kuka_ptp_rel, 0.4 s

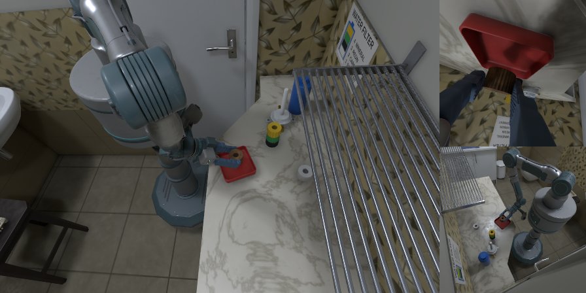R joints 55 82 127 -61 -66 -32, 369 -139 77, 76 30 -57, -38 93 0, 52. Torso joints 444. Camera 436 -597 798, -14 55 -83, 99 10 -10

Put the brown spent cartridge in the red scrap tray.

PTP_REL {A1 0.51, A2 1.80, A3 -1.51, A4 -0.69, A5 0.40, A6 -0.47}
GRIP(42.5)
